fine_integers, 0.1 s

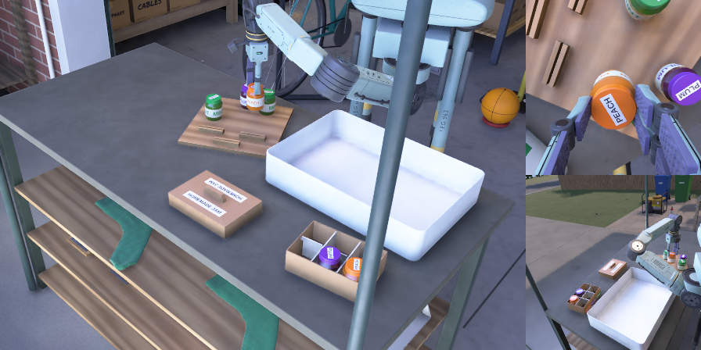R 293 -428 142, 0 0 -100, -87 -49 0, 44. Base. Camera 1828 72 957, -78 -24 -58, -31 95 3
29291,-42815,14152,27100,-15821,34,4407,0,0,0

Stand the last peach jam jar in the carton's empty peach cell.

32043,-40476,17634,27014,-16011,-26,3639,-29,-10,-1
